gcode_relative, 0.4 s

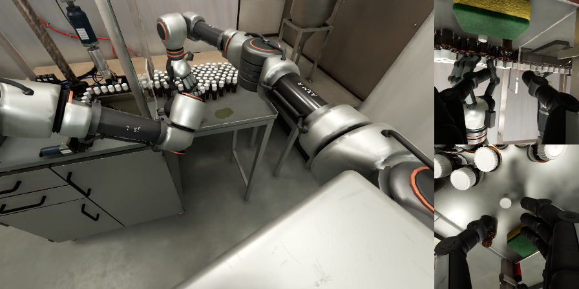R 749 -240 945, 0 0 -100, -81 -58 0, 37, tips 0 -28 145, 23 27 147, 0 27 147, -23 27 147. L 644 -170 971, 84 -9 -53, 9 100 -2, 42, tips 0 31 145, 23 -102 129, 0 -29 146, -23 -101 131. Camera 117 -39 1369, 56 -33 -76, -50 -86 0

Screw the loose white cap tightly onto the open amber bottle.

T1 G91 G1 X-0.4 Y-0.9 Z-8.1 A0.0 B0.0 C0.5 S37.7
T2 G91 G1 X0.0 Y0.0 Z0.0 A0.0 B0.0 C0.0 S41.5
